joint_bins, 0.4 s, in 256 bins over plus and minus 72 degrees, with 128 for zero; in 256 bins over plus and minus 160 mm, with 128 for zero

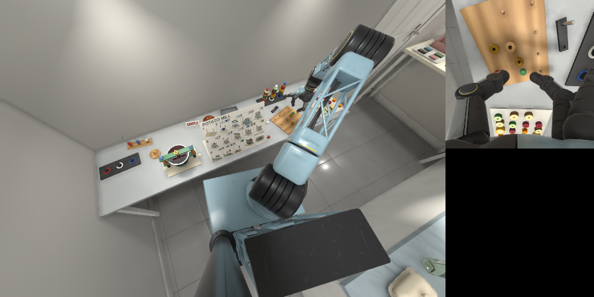R joints 47 60 8 78 -7 42 -49, 650 -534 118, 2 2 -100, 98 20 3, 40, tips 0 -33 176, 30 124 157, 0 30 178, -30 122 160. Torso joints 702. Base. Camera 2 188 983, 44 -10 -89, -22 -97 0

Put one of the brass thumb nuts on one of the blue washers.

128 133 127 126 128 125 128 66 128 128 128 128 128 128 128 128 128 128 128 128 128 128 128 128
